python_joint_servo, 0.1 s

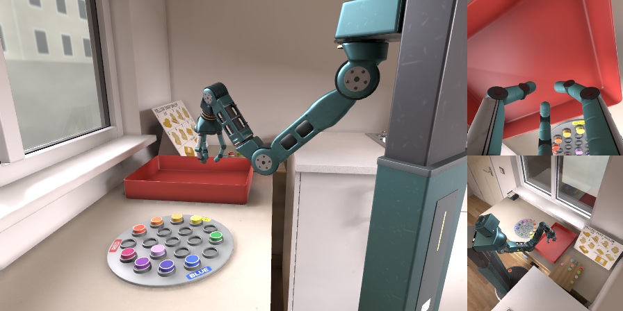R joints -33 38 108 -27 -111 -156, 497 219 937, 0 1 -100, -99 15 0, 37, tips 0 -27 152, 23 13 153, -23 13 152. Torso joints 584. Base. Camera -394 735 1239, 79 -55 -27, -58 -82 -1
arm.servo_j([-0.583, 0.664, 1.880, -0.476, -1.939, -2.718])
arm.gripper.move(0.037)
arm.move_thumb(0.000, -0.027, 0.152)
arm.move_index(0.023, 0.013, 0.153)
arm.move_middle(-0.023, 0.013, 0.152)
torso.move(0.584)
base.move(0.000, 0.000, 0.000)

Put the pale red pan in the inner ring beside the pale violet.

arm.servo_j([-0.467, 0.668, 1.871, -0.495, -1.940, -2.707])
arm.move_index(0.023, 0.014, 0.153)
